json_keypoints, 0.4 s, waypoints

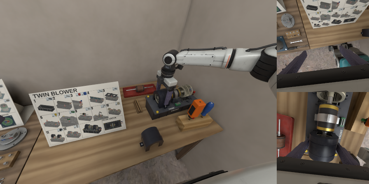R 524 -274 138, 0 0 -100, -100 -8 0, 99. L 330 320 387, 0 0 -100, 0 -100 0, 128. Base. Camera 151 -21 563, 72 -19 -67, -25 -97 0
{"right": {"points": [524.2, -273.6, 257.8, 583.6, -269.3, 137.8, 465.0, -278.3, 137.8]}, "left": {"points": [329.5, 320.5, 507.4, 329.7, 246.4, 387.5, 329.5, 394.4, 387.4]}, "base": [0.0, 0.0, 0.000]}

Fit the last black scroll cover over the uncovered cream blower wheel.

{"right": {"points": [524.0, -273.4, 256.6, 591.5, -268.7, 136.9, 457.5, -278.7, 136.3]}, "left": {"points": [330.0, 319.7, 507.9, 330.2, 245.7, 387.9, 330.0, 393.7, 387.8]}, "base": [0.1, 0.0, 0.000]}
